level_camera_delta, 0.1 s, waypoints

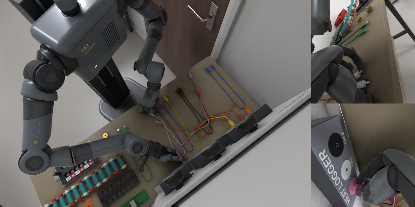R 43 852 32, 98 1 -20, -1 100 1, 2, tips 16 37 123, 24 55 126, 6 55 125, -14 43 56. L -96 906 291, 13 98 -17, 49 8 87, 32, tips 15 -12 109, 27 -76 109, 6 -44 75, -13 -40 66. Base. Camera 911, -7 94 33, 100 8 0

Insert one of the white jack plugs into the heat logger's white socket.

R500500502500500500498t510547470i498470484m500475484r500500500 L499507503500501501502t503504498i500500500m500500500r500500500 B500500500
